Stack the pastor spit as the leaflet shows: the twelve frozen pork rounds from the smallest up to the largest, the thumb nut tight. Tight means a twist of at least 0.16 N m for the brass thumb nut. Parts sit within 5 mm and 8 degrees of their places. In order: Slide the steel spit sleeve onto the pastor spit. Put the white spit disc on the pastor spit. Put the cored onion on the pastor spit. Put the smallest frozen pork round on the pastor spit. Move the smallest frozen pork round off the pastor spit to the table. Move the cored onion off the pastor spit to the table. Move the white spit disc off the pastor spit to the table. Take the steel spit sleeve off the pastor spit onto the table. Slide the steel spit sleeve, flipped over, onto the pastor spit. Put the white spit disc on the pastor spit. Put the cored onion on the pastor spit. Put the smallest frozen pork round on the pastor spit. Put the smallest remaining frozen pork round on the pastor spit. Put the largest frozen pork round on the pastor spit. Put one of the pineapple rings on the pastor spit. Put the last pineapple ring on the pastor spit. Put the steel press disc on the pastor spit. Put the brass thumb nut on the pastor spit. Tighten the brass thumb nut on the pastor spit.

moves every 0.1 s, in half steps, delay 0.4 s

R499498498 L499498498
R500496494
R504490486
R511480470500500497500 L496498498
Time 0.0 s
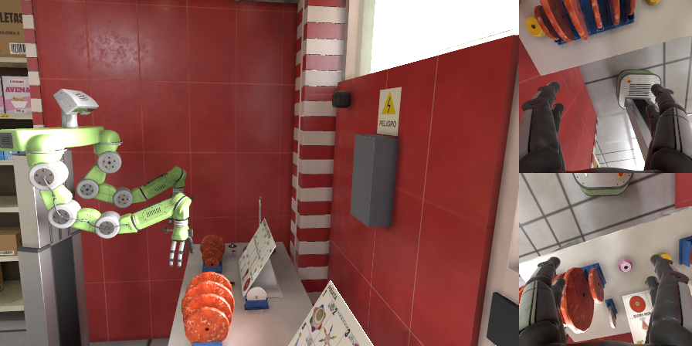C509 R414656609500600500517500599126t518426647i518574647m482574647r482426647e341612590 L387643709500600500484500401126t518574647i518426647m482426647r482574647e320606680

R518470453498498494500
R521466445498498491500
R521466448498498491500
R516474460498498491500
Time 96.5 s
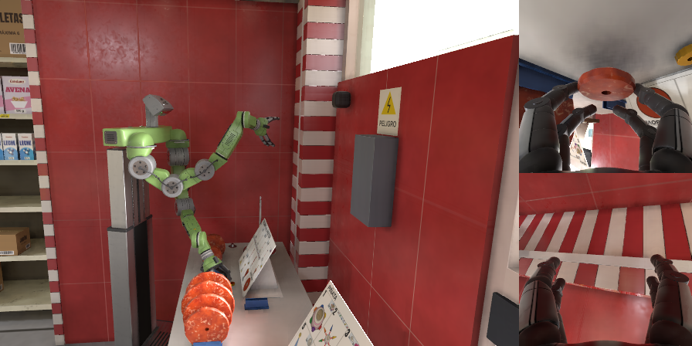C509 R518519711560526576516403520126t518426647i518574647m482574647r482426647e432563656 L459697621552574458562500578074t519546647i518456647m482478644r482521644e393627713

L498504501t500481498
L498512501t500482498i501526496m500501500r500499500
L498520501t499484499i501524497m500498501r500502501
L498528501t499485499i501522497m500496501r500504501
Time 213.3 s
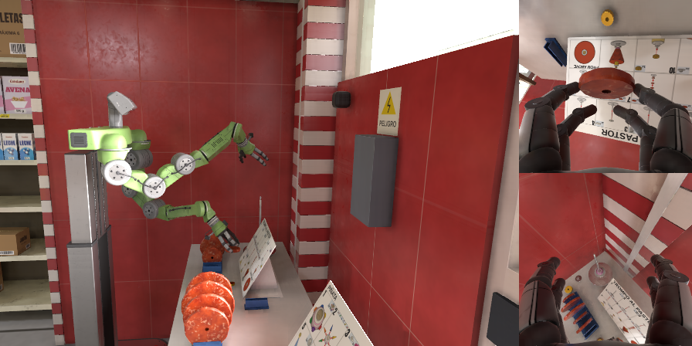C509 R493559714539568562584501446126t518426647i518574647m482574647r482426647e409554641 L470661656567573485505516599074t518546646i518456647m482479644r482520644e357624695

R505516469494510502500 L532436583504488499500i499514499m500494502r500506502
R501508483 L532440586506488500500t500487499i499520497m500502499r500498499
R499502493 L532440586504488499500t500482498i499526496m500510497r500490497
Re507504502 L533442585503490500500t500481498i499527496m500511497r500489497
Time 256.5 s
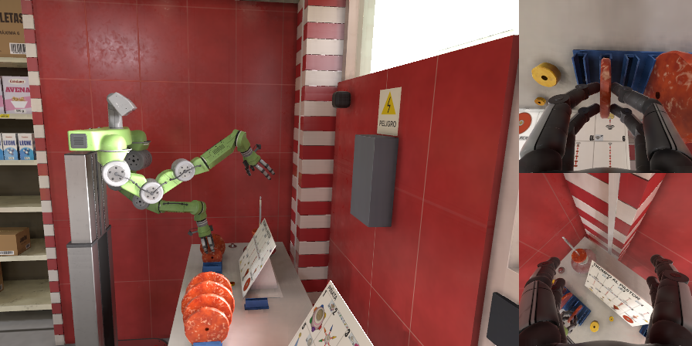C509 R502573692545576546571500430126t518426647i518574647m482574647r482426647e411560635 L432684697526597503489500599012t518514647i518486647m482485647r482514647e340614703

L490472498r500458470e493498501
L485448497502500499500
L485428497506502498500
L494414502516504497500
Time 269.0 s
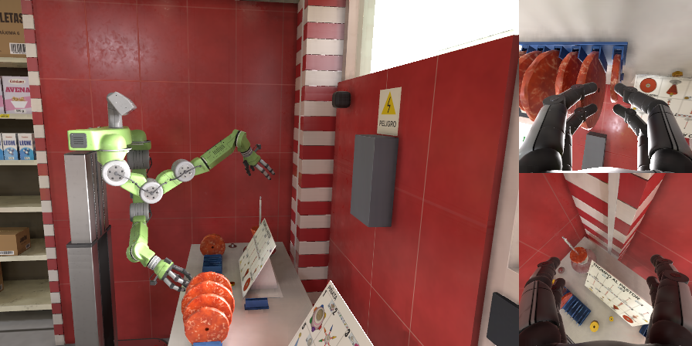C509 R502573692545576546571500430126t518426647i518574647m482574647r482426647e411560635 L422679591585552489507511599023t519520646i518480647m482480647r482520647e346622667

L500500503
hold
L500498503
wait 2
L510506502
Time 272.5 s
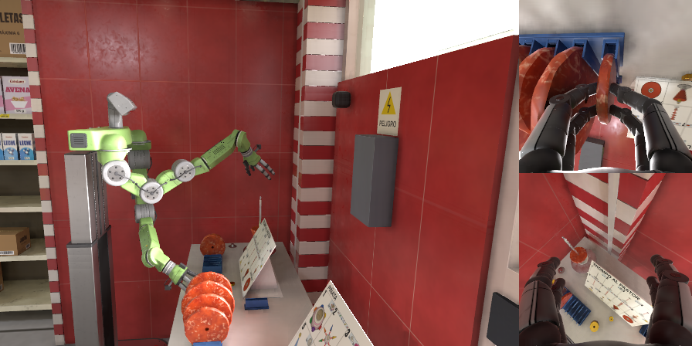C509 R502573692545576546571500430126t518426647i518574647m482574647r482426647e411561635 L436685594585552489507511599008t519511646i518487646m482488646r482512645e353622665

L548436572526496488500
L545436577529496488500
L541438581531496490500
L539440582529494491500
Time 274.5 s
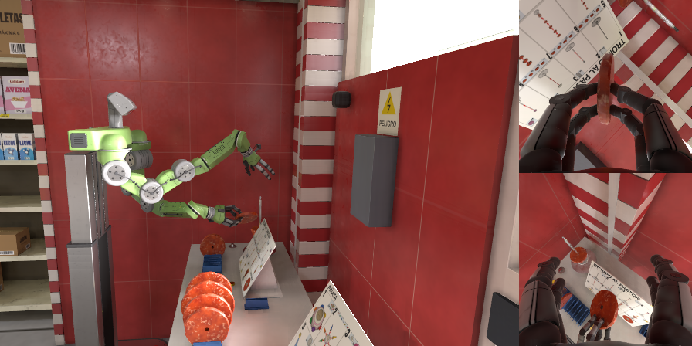C509 R502573692545576546571500430126t518426647i518574647m482574647r482426647e411561635 L475628676586527543491425565008t519511646i518487646m482488645r482512645e355615690

L530466596528488508500
L529470599526488509500
L529474599525486510500
L528478600525486510500
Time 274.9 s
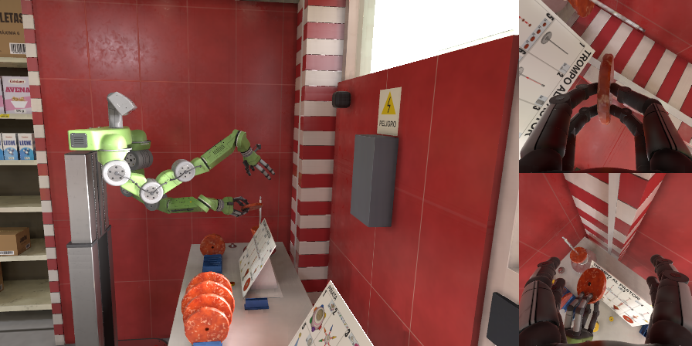C509 R502573692545576546571500430126t518426647i518574647m482574647r482426647e411561635 L483620698581521555490413548008t519511646i518487646m482488645r482512645e360613692

L526482601525486510500
L525490600523488512500r500461474
L522494597522488513500
L515502585519488510500
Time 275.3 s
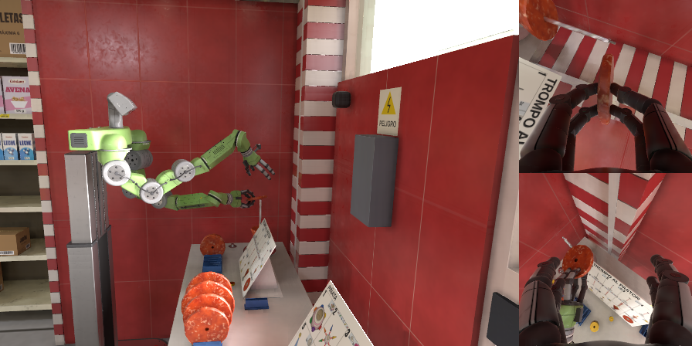C509 R502573692545576546571500430126t518426647i518574647m482574647r482426647e411561635 L489615719574516566494405529008t519511646i518487646m482488645r482512645e367610695

L508506567514492507500
L502506543510494505500
L501502523
L498500507
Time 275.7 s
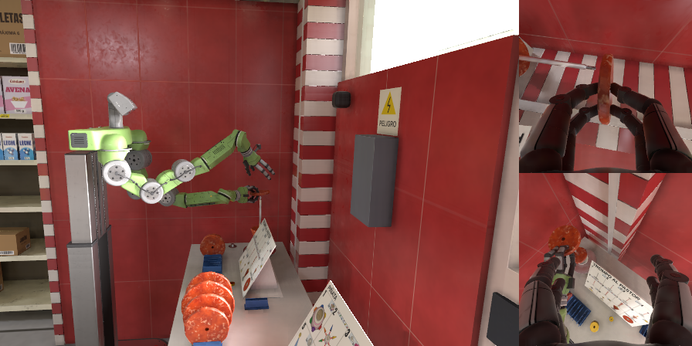C509 R502573692545576546571500430126t518426647i518574647m482574647r482426647e411561635 L495613741566510575501401513008t519511646i518487646m482488645r482512645e375608700

hold
hold
hold
hold
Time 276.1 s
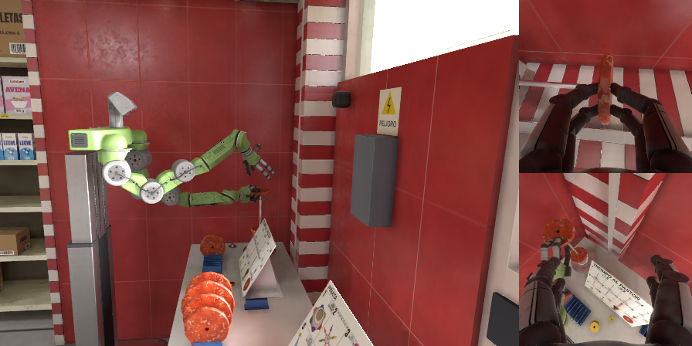C509 R502573692545576546571500430126t518426647i518574647m482574647r482426647e411561635 L496614750562508578504400507008t519511646i518487646m482488645r482512645e379608703

hold
hold
L497496497
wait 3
L496500498501500504500
L496506498502500509500
L496510498
L496512498501500504500
L496514498
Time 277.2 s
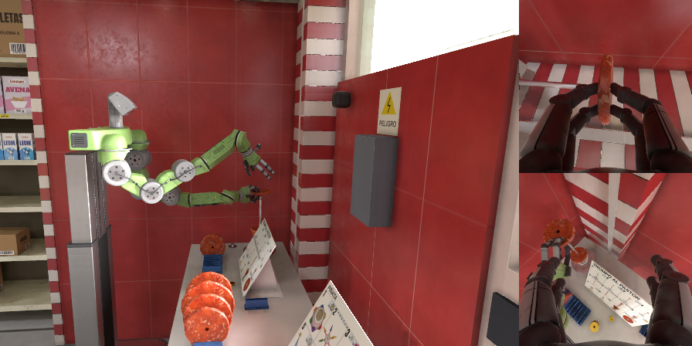C509 R502573692545577546571500430126t518426647i518574647m482574647r482426647e411561635 L496614750562508578504400507008t519511646i518487646m482488645r482512645e379608703

L497514497
L497514497
L497512497
L496512498
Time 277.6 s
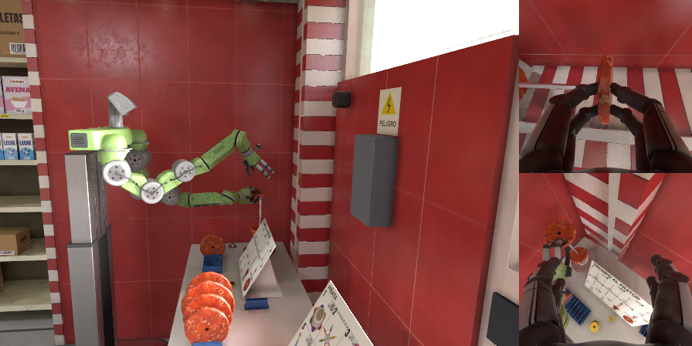C509 R502573692545577546571500430126t518426647i518574647m482574647r482426647e411561635 L495617750562511578509401507008t519511646i518487646m482488645r482512645e379608703

L497508500
hold
hold
hold
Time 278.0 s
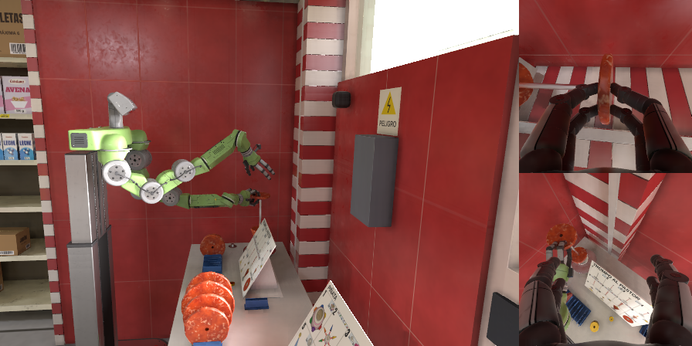C509 R502573692545577546571500430126t518426647i518574647m482574647r482426647e411561635 L495621750562511578509401507008t519511646i518487646m482488645r482512645e379609703

L496502498
L496508498
L497516497
L497524497501500502500t500475486i500536478m500533481r500469483
L497536497498500501500t500491496i500514494m500513495r500488495
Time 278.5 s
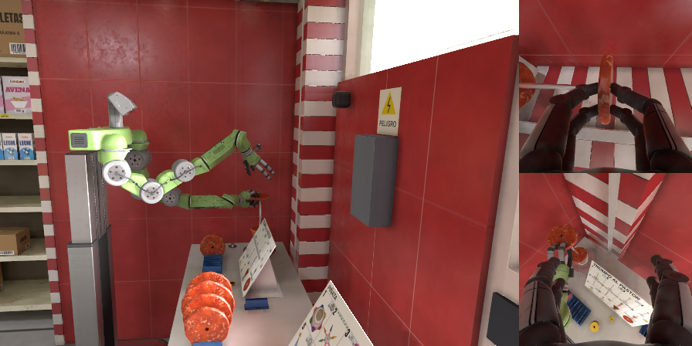C509 R502573692545577546571500430126t518426647i518574647m482574647r482426647e411561635 L495622750562511578509401507008t519511646i518487646m482488645r482512645e379609703

L497548500495500504500t500501500i500500501m500500501r500500499
L496564498489500509500t500501500i500499500m500499500r500501500
L496578498482500516500t500499499m500500499r500498499
L497584497476500518500t500499499m500500499r500499499
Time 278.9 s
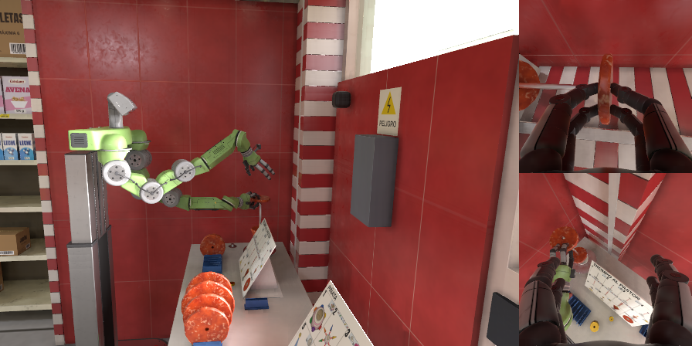C509 R502573692545577546571500430126t518426647i518574647m482574647r482426647e411561635 L495626750562511578510401507008t519512646i518487646m482488645r482513645e379610703

L496584495474500519500t500501499i500500499m500500499r500501499
L495582494477500517500t500507500i500495499m500495500r500507500
L496572495482500513500t500508500i500495499m500494500r500508501e520504504
L496568498r500505501e517512504
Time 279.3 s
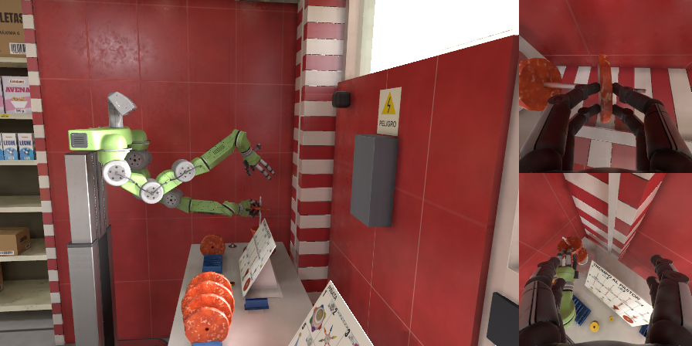C509 R502573692545576546571500430126t518426647i518574647m482574647r482426647e411561635 L495640750561522577516402515013t519514646i518484647m482485646r482515646e381611703

L499540498495502504500t500502500i500498500r500501501
L493522495
L489508491500500500500t500499500m500501500
L485506486i500501500
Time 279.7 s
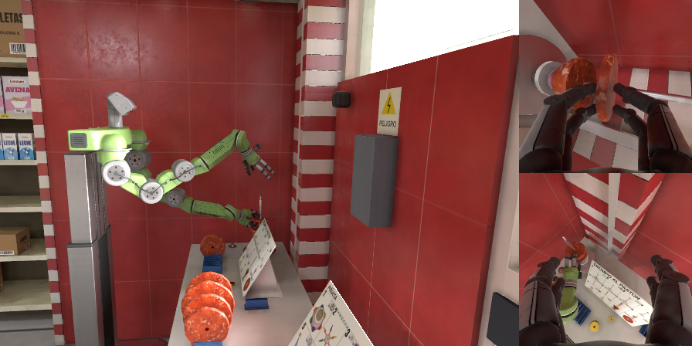C509 R502573692545576546571500430126t518426647i518574647m482574647r482426647e411561635 L494659749557540572527408530024t519520646i518480646m482480646r482520646e385611704

L487506485m500501500
L488510486t500500501i500502500m500501500
L488510486
L482504479i500503500
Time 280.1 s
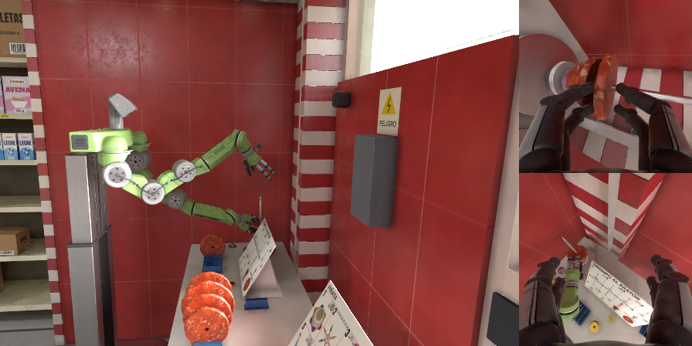C509 R502573693545577546571500430126t518426647i518574647m482574647r482426647e411561635 L494665749556542571529410531028t519522646i518477646m482477646r482521646e385613704

L474494470i500501500m500501500
L473486468m500501500
L478480474
L487486485
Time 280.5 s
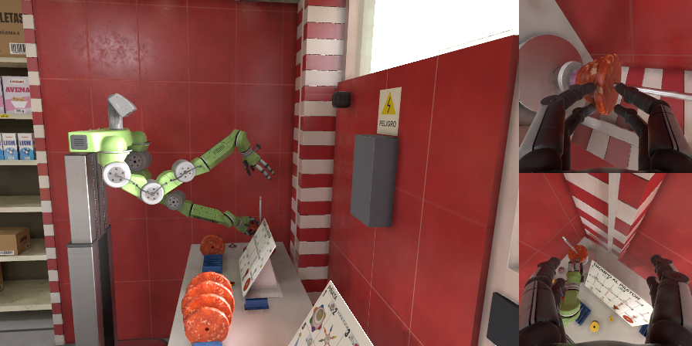C509 R502573692545576546571500430126t518426647i518574647m482574647r482426647e411561635 L492667746556542571529409531027t519521647i518478647m482477647r482521646e384614703

hold
hold
hold
hold
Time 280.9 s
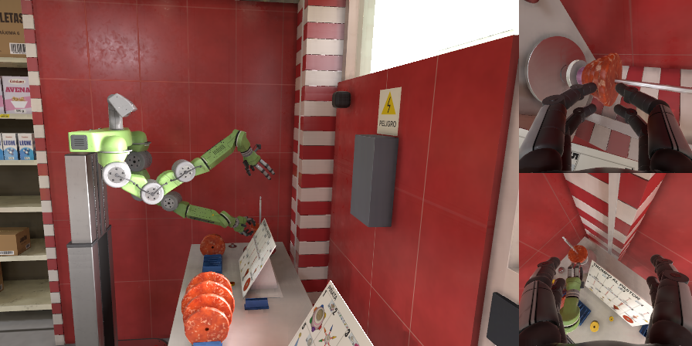C509 R502573692545576546571500430126t518426647i518574647m482574647r482426647e411561635 L487665740556542571529409531026t519521647i518479647m482479647r482521646e378615700

hold
L489492496493496501500e506482500
L484486493487492503500
L471480491478488505500
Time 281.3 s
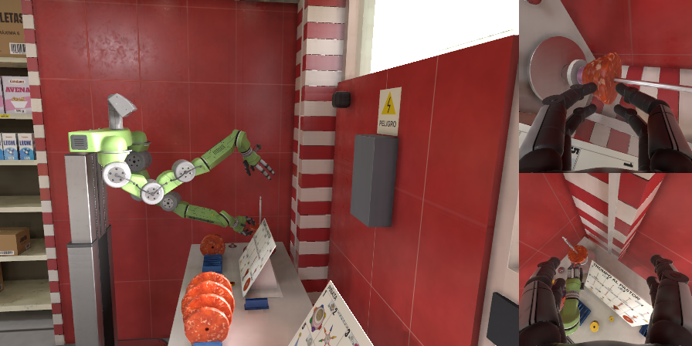C509 R502573692545577546571500430126t518426647i518574647m482574647r482426647e411561635 L487665739556542571529409531026t519521647i518479647m482479647r482521646e378615700

L455482491472484508500t500499500
L447478493468482509500i500501500m500501500r500499500
L442478494465480509500
L438480495465480509500
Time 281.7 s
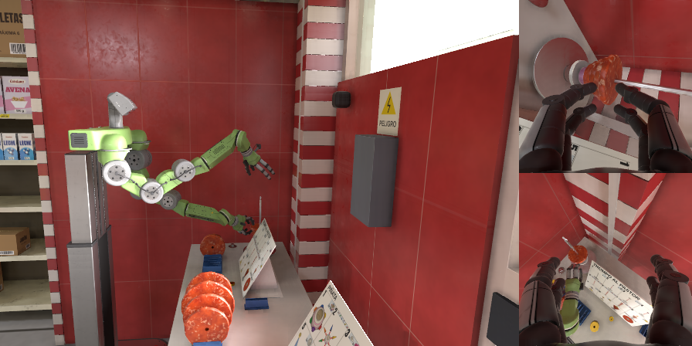C509 R502573692545576546571500430126t518426647i518574647m482574647r482426647e411560635 L486664739554546570529411536026t519521647i518479647m482479647r482521646e377612700

L436482497468480509500
L436486499468480509500
L438486501467480510500e479492513
L438488501467480510500
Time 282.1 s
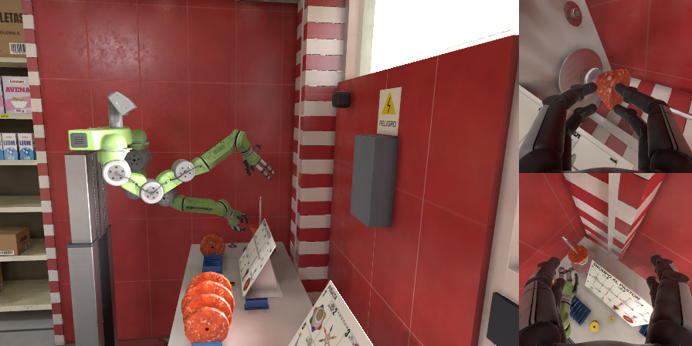C509 R502573692545577546571500430126t518426647i518574647m482574647r482426647e411561635 L475660737543564564528423558024t519520647i518480647m482479647r482521646e371608701

L435488501467480510500
L436488502467478510500
L436492502467480510500
L436494502467480510500
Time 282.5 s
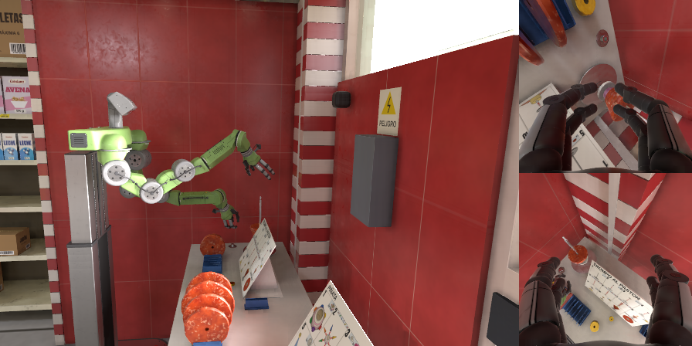C509 R502573692545576546571500430126t518426647i518574647m482574647r482426647e411561635 L461658736531580552522441578024t519520647i518480647m482480647r482520646e365605704

L439496502467480510500
L442498503467480510500
L443502504467480510500
L449506505467480510500
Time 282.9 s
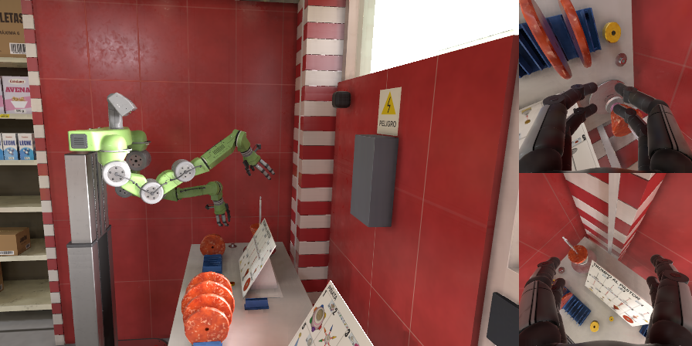C509 R502573692545577546571500430126t518426647i518574647m482574647r482426647e411561635 L448656736519592534513463592024t519520647i518480647m482480647r482520646e359602706

L456510504468482509500
L470510502474486507500
L483510502481490506500
L493506501490494503500
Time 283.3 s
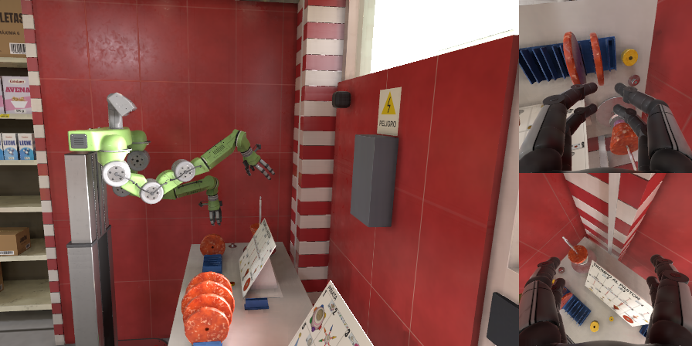C509 R502573692545577546571500430126t518426647i518574647m482574647r482426647e411561635 L436656736510599513500487599024t519520647i518480647m482480647r482520646e355604709

hold
hold
hold
L497510497
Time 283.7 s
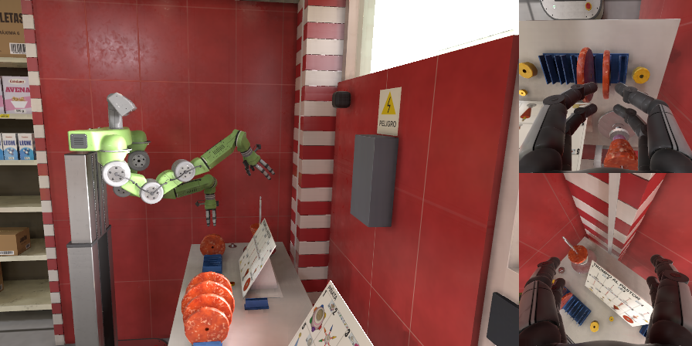C509 R502573692545576546571500430126t518426647i518574647m482574647r482426647e411561635 L429659736505600495490506599024t519520647i518480647m482480647r482520646e354603711

L500526497
L502544496
L503554495503498500500
L502550496
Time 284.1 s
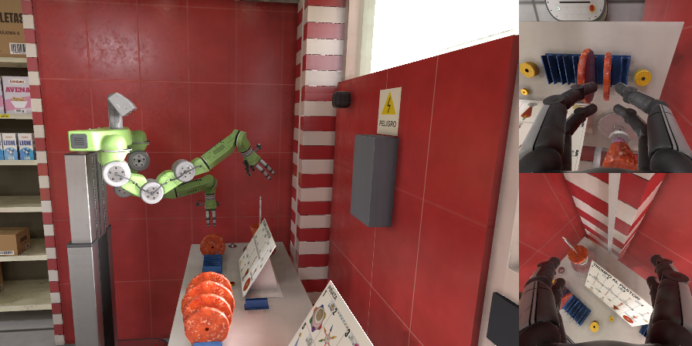C509 R502573692545577546571500430126t518426647i518574647m482574647r482426647e411561635 L429659736505600493489507599024t519520647i518480647m482480647r482520646e355603712

L500538497
L499530498
L497524497t500498500i500502500m500503500r500498500
L499516498t500495498i500506498m500506498r500494498
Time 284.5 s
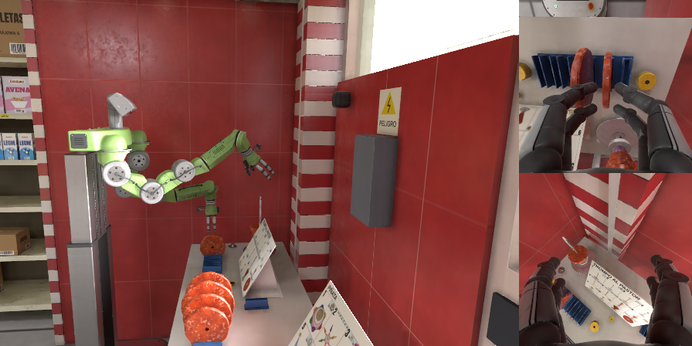C509 R502573692545577546571500430126t518426647i518574647m482574647r482426647e411561635 L430669736504600494488507599024t519520647i518480647m482480647r482520646e355607712

L499510498t500498500i500502500m500502500r500498500
L499504498t500495498i500506498m500506498r500494498
Lt500501501i500498501m500499501r500501501
hold
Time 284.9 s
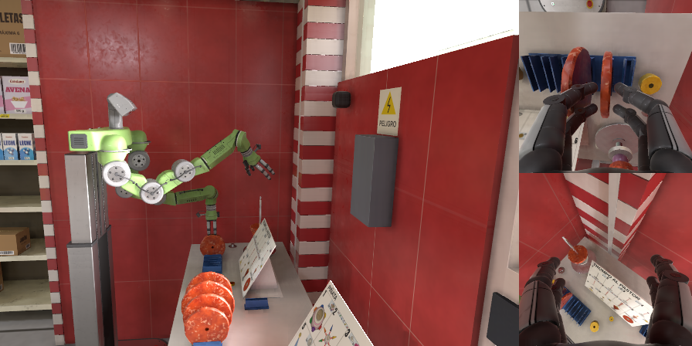C509 R502573692545576546571500430126t518426647i518574647m482574647r482426647e411561635 L430676736504600494488506599022t519519647i518481646m482481646r482519646e355610712

Lm500497501
hold
Lt500497500i500502500m500502500r500498500
L499500498t500494500i500505500m500505500r500495500
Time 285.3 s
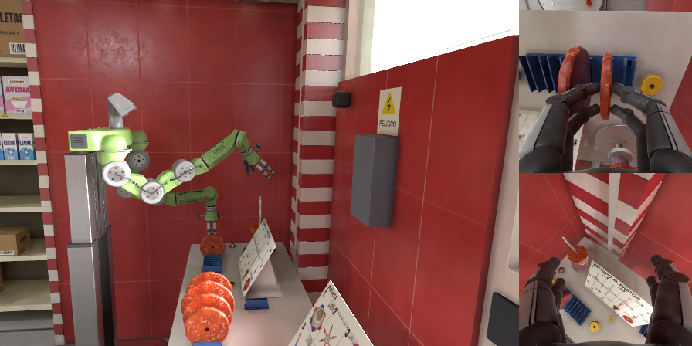C509 R502573692545577546571500430126t518426647i518574647m482574647r482426647e411561635 L430677736504600494488506599016t519516646i518484646m482484646r482516646e355611712

L499502498
Li500505500m500505500r500495500
Lt500498499i500502499m500502499r500499499
Lt500486493i500519491m500519491r500481491
Lt500474486i500535479m500535479r500465479
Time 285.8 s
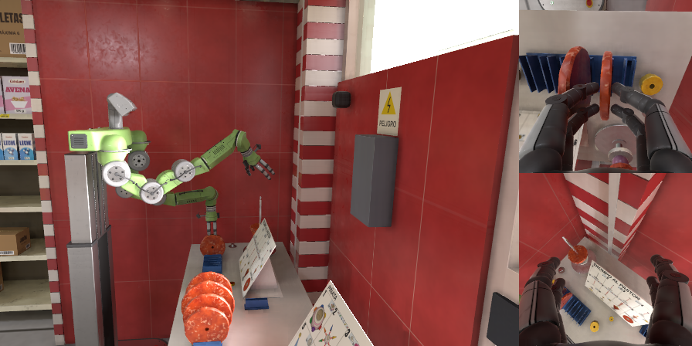C509 R502573692545577546571500430126t518426647i518574647m482574647r482426647e411561635 L430677736504600494488506599014t519515647i518484647m482484646r482516646e355611712

Lt500467479i500544468m500544468r500457469
L499496498m500543469
L497486497
L497472497e503496500
L498450501503500500500r500459470e506494500
